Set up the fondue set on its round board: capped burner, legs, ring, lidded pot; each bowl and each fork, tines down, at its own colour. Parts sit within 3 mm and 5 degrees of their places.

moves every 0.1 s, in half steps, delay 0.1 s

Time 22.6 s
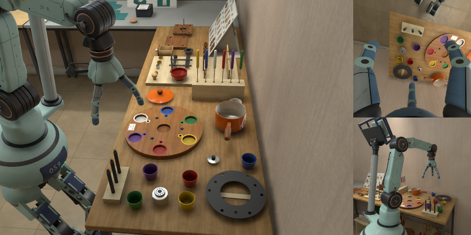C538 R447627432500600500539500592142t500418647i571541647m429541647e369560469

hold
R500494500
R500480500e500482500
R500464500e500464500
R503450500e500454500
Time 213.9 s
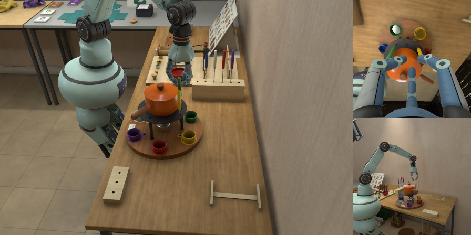C538 R499650502498600496458495409026t500479646i518511646m482510646e442554559

R527494559502464501500
R529494560500462500500
R527494561499462502500
R527496561500464503500
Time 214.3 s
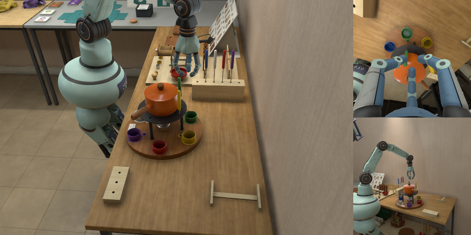C538 R504648515498600495485495401026t500479646i518511646m482510646e442552566

R527498561502464501500
R527498561500462500500
R525498562500462500500
R523500561500464503500
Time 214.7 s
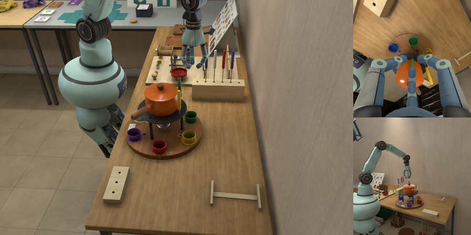C538 R510648528498600494513495401026t500479646i518511646m482510646e442550571

R522500562500464503500
R522500562500464503500
R522498562500464500500
R522498562500462500500
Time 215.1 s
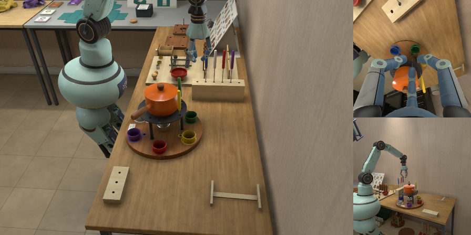C538 R515648542498600494540495408026t500479646i518511646m482510646e443550576

R522496562500462503500t500499500i501500500m499501500
R522498562500464503500
R522498562500464503500
R522498562500464503500
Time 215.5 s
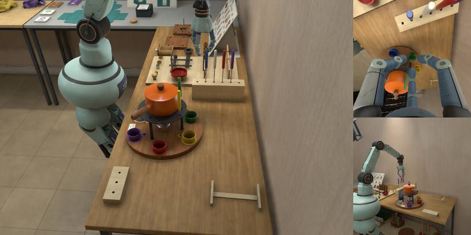C538 R520647555499600493564495423027t500478646i519511646m481511646e444550581

R522498562500464503500
R520500561500464500500
R519500556500466500500
R514502542500474503500
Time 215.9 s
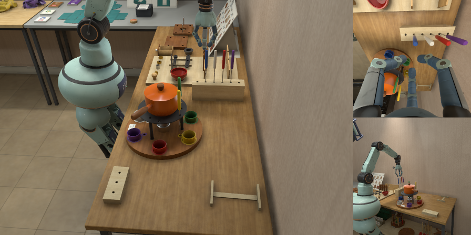C538 R525647569499600492583496444028t500478646i519511646m481511646e446550585

R509504529500484503500
R505504513500492500500
hold
hold
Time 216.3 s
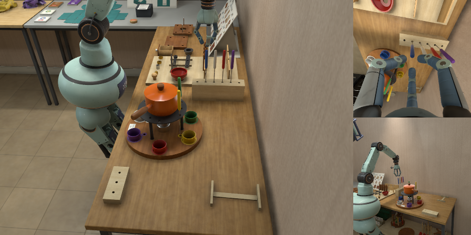C538 R527647575499600492590497456028t500478646i519511646m481511646e448551587

R501508498502494501500
R501518498500486503500
R501530496500480503500
R501538496500480503500
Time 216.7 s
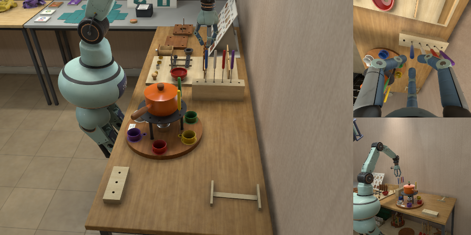C538 R527649575499600492592498460028t500478646i519511646m481511646e449552587

R501540496500488503500
R500538497
R500522497
hold
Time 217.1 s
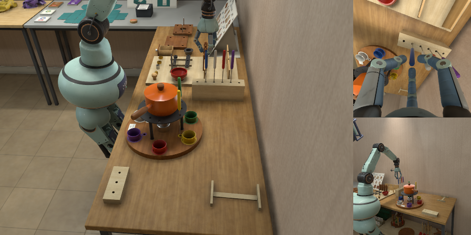C538 R527657574497600492595500470028t500478646i519511646m481511646e452554586

hold
Rt500504500i496498500m504498500
hold
Rt500504500i496498500m504498500
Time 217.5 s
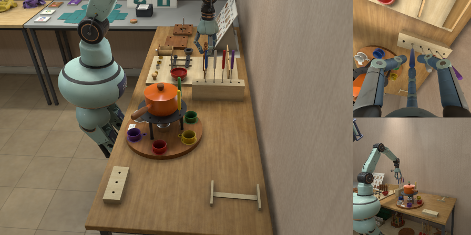C538 R527658574498600492595500469027t500479646i518510646m481511646e453554586

Rt500504500i496498500m504498500
Rt500504500i496498500m504498500
Rt500504500i496498500m504498500
Rt500504500i496497500m504497500
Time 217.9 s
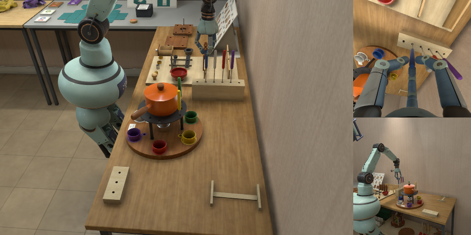C538 R527658574498600492595500469016t500484646i513508647m486508646e453554586

Rt500504500i496497500m504497500
Rt500499500i499500500m504497500
Rt500508496i489494493m511494494
Rt500517490i478487484m521488485
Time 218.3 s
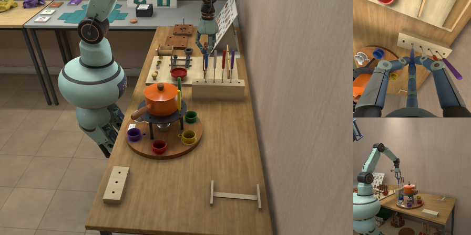C538 R527658574498600492595500469010t500486647i511506647m489506647e453554586

Rt500518490i477487484m521488484
Rt500516491i479488486m519489486
hold
Ri480489486
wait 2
R499480502
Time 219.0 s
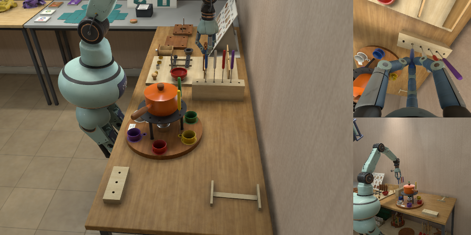C538 R527658574498600492595500469007t500488646i510505646m491505646e453554586

R500456503
R500434503
R500422503
R500418503
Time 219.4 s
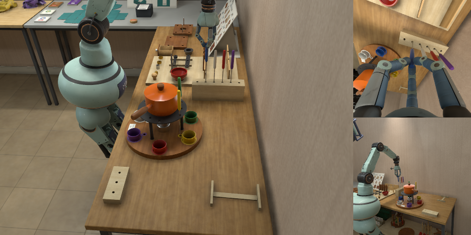C538 R527648575498600492595500469007t500488646i510505646m491505646e449552586

R500418503
R500422503t500518490i478487484m522488484
R496430499t500516491i480488486m519489486
R478456482
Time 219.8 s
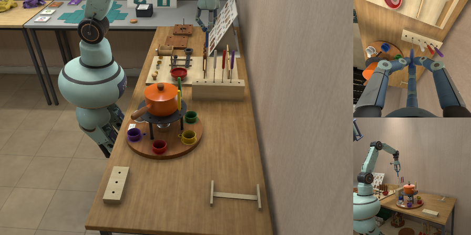C538 R527630575498600492595500469006t500488646i510505646m491505646e445549587

R459480461503500500500
R441494445
R427498433503502500500
R424498428503502500500t500517491i479487485m520488485
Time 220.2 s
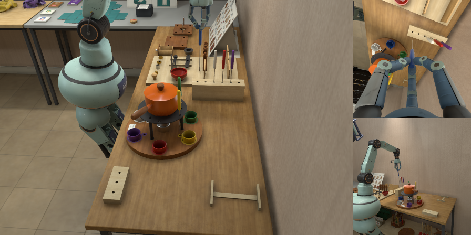C538 R517626566498600494595500469007t500488646i510505646m491505646e436546585

R422496427502502501500t500519489i477486482m523487482
R426496428502502501500t500521487i474484479m525485479
R427498423503502502500t500522486i473484478m526485478
R427500423503502502500
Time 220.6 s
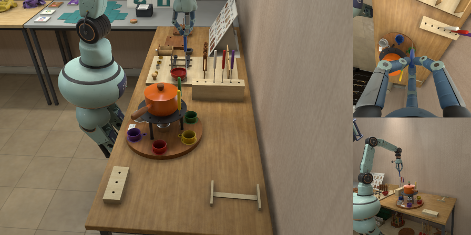C538 R499625548498600497595500468006t500488645i510505646m491505646e423541584

R427500423502502501500m526485479
R430502426502502501500
R437504433502502501500
R453506449
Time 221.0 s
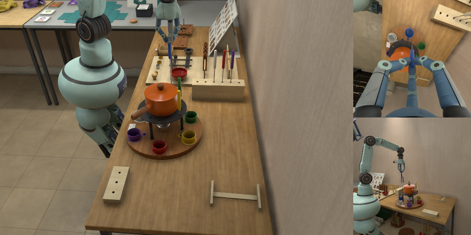C538 R485626534498600499594501466006t500488645i510505646m491505646e419540584

R468506465500502500500
R486506482t500519488i476485481m523486481
R496502495t500515492i481488487m518489487
hold
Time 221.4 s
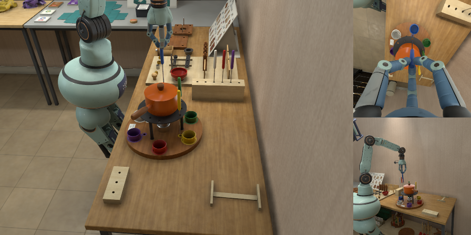C538 R479627528499600500594501465006t500488645i510505646m491505646e418540583

hold
R501502506
R501502508
R503502507
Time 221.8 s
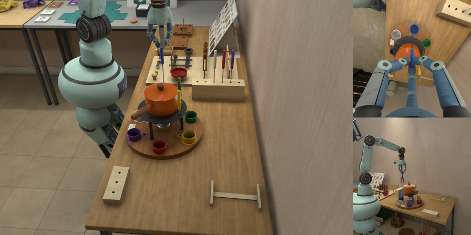C538 R479627528498600500594501465007t500488646i510505646m491505646e418540583

R500504503
R500512500
R500514500
R500510500
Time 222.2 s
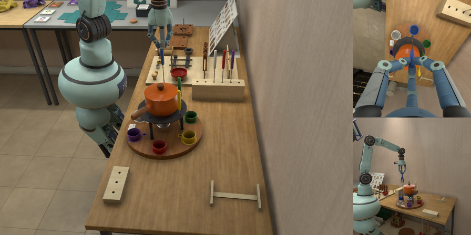C538 R479629529498600500594501465006t500488646i510505646m491505646e418540583

Rt500518489i478486484m521488484
Rt500520488i476485481m524486482
Rt500522486i473484478m526485479
hold
R500498500
R500490500
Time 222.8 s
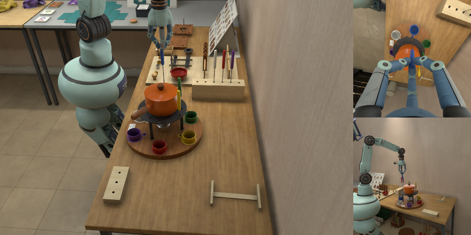C538 R479629529498600500594501465006t500489645i510505646m491505645e418540583

hold
R500496500
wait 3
R501502498
R501510498
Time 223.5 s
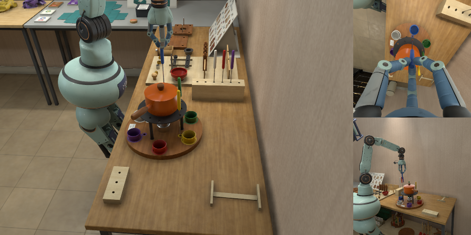C538 R479627529498600500594501465006t500489645i510505646m491505645e417540584

R500514500
R500510500
hold
hold
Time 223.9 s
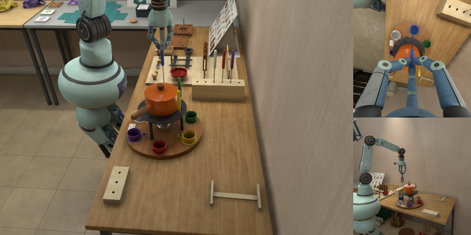C538 R479629529498600500594501465006t500489645i510505646m491505645e418540583

hold
R500516497
R501532496503500500500
R499542494504500501500
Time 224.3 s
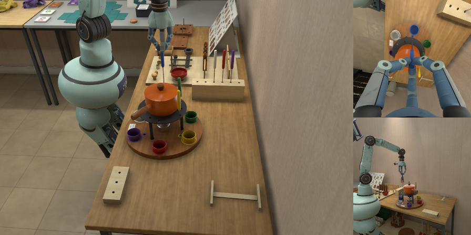C538 R479632529498600500594501465006t500489645i510505646m491505645e418540583

R499544494
R500550497
R500552500
R500554500
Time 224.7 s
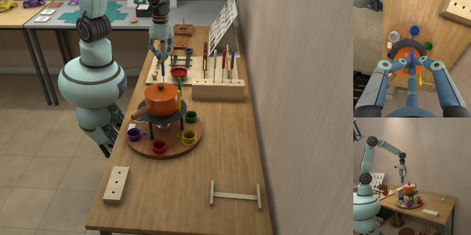C538 R479643528498600502594502465006t500489645i510505646m491505645e423542579

R500554500
R500544500
R500534500
R500518500
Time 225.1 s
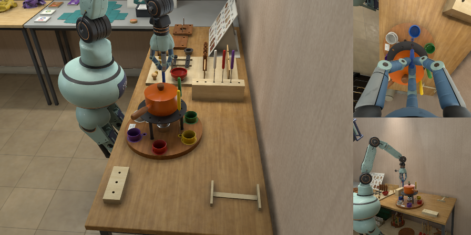C538 R479653528498600502594502465006t500489645i510505646m491505645e426543576

R500506500
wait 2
R500500500
R502502501
R502504501
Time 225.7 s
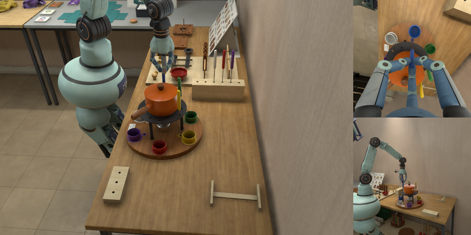C538 R479654528498600502594502465006t500489645i510505646m491505645e427543575

R500504500
R500510500
R500514500
R500510500
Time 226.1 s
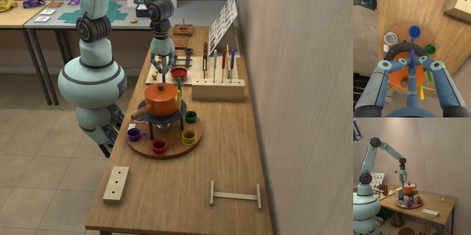C538 R479656528498600502594502465006t500489645i510505646m491505645e428543575

hold
hold
R497508500
R497514500501500498500
hold
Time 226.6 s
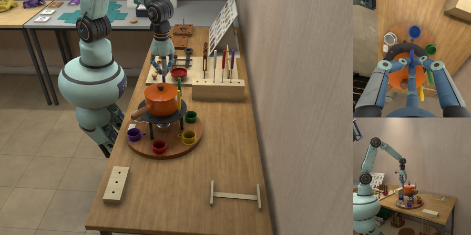C538 R479658528498600502594502466006t500489645i510505646m491505645e428544574

R500502500t501517490i479487485m520487486
Rt500506497i493495496m507495496
Rt500499500i501500500m499500500
Rt500497500i502502500m498502500
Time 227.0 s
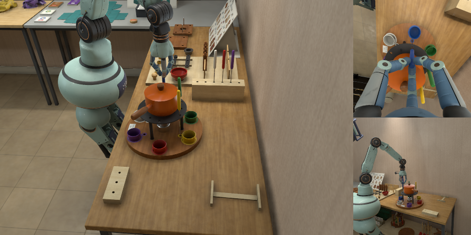C538 R479658528499600502594502466008t500487646i511506646m490506646e428544574

Rt500496500i504502500m496502500
Rt500493500i506504500m494504500
Rm494503500
Rt500497501m496502501
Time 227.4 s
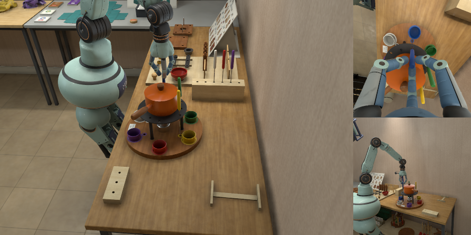C538 R479659528499600502594502466019t500481646i515509646m485508646e428544574

Rt500499501m497502501
R500496500
R500488500
R500474500i501500500
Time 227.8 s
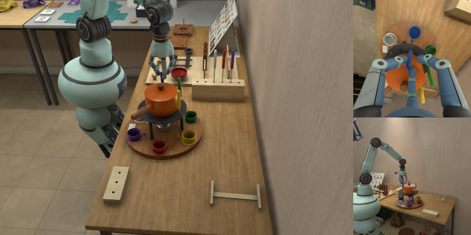C538 R479658528499600502594502466025t500479647i517510646m482510647e428544574

R502464501
R517466514
R537474531497502500500
R558482546496504499500
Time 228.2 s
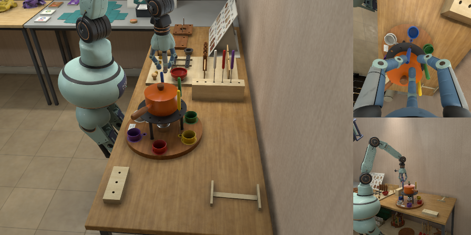C538 R481651530499600502594501465026t500479647i518510646m482511647e426543576

R571486558496504499500
R577490565496504499500
R577494565496504499500
R577498565497504498500
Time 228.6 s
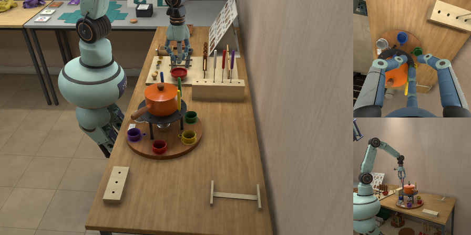C538 R497648543499600497593500462026t500479647i518510646m482511647e429543579

R577500565497504498500
R578498566497504498500
R578496566497504498500t500499500i501501500
R577494565497504498500
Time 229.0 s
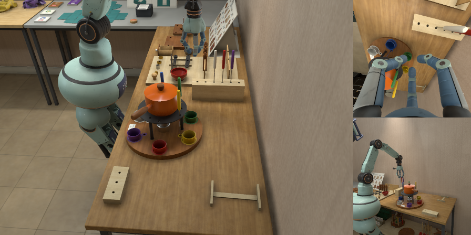C538 R514648557500600494591498459026t500479647i518510646m482511647e438546581

R575496563497504498500
R573496562497504498500
R565498557497502498500
R550502543497502498500
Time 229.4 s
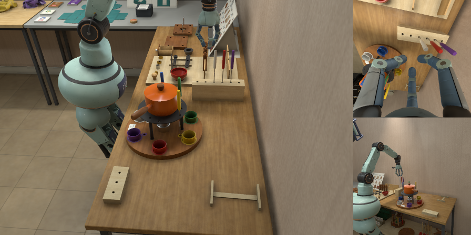C538 R530647570500600491590496457027t500478647i519511646m482511647e449552585

R533504529
R515502513
R505502503
hold
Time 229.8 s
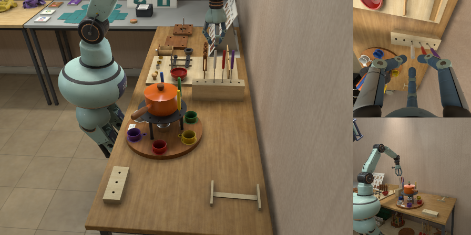C538 R536647576501599490590495456027t500478647i519511646m482511647e454555587

R500500500500500500500
R500502497
R503522492503500502500
R504542488505502503500
R505550489
R502542494
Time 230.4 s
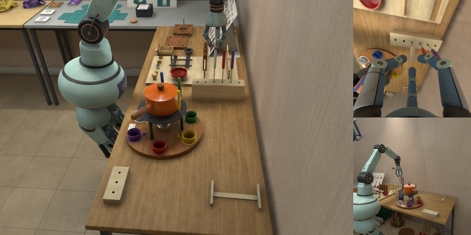C538 R537652574499600491589497455027t500478647i519511646m482511647e457557586

R498526499
hold
R500500500
Rt500505500i496498500m504497500
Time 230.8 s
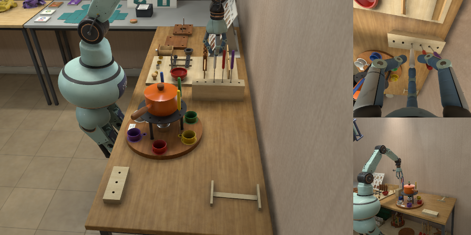C538 R537658574499600492589497455027t500478647i519511646m482511647e459559586

hold
Rt500505500i496498500m505497500
Rt500505500i496498500m505497500
Rt500505500i496498500m505497500
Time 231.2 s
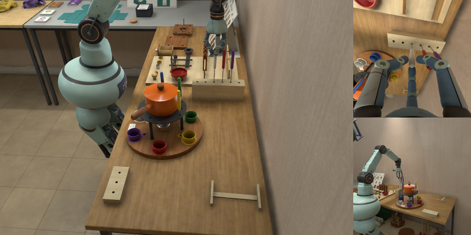C538 R537658574499600492589497455019t500483647i516509646m485508647e459559585

Rt500505500i496498500m505497500
Rt500505500i496498500m503499500
Rt500500499i496497500m501500499
Rt500505497i495497497m507495496
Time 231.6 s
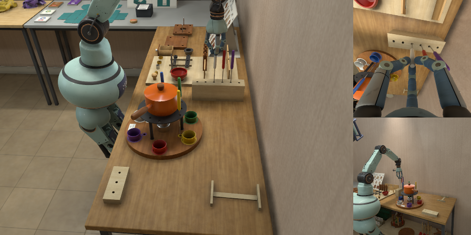C538 R537658573499600492589497455010t500488648i512507647m489507648e459559585

Rt500514492i485491490m518489488
Rt500519489i480488485m524486483
Rt500518490m523487484
hold
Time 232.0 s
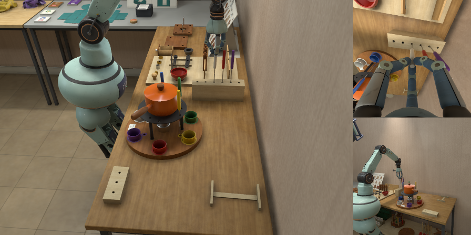C538 R537658573499600492589497455007t500489646i510506646m490506647e459559585

Ri481489487
hold
R500496500
R499478502
R500456503
R500434503
R500420503
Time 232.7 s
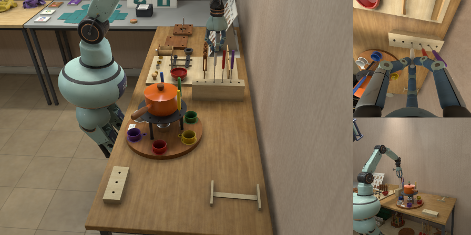C538 R537653574499600492589497455007t500489646i510506646m490506647e457558586

R499412504
R498414503500498503500
R494422498t500519489i478487484m525485482
R485434490500496500500t500521487i476486481m527483479
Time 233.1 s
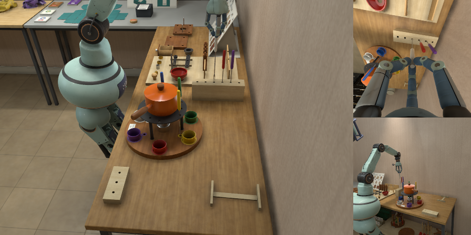C538 R537633575499600492590498456007t500489646i510506646m490506647e452554586

R461458472500490500500t500523485i473484478m530482476
R434480455502486501500t500521487i476486481m527484479
R417492443503482502500t500517491i481489487m522487485
R410492440502480501500t500518490i480488485m523486483
